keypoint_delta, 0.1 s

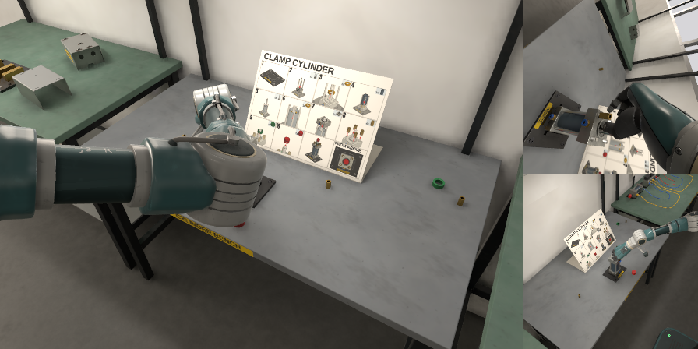R -129 573 786, 37 85 36, -71 1 70, 9, tips 15 29 125, 16 64 125, 7 43 72, -10 41 64, -22 40 56. Base. Camera 771, -4 67 74, 100 6 0

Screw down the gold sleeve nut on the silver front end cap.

R513500491484502521468502515t500500500i500500500m499501502r500500502l500500502 B500500500
